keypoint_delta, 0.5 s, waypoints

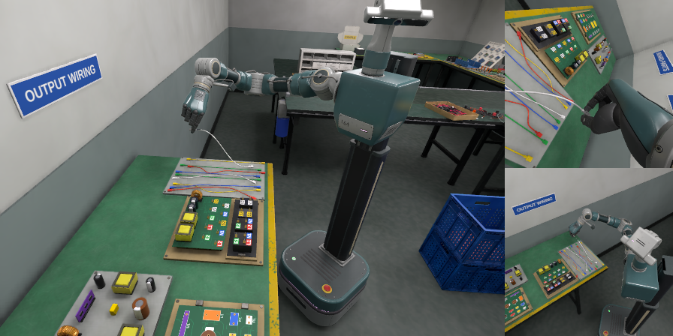R -194 416 896, -34 94 -1, 6 1 -100, 0, tips 15 36 124, 16 56 126, 6 45 63, -10 43 57, -22 42 52. Base. Camera 1425, 3 54 84, 100 -5 0

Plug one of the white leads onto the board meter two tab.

R546391473545511498547511498t502513495i502487495m500500500r500500500l500500499 B500500500
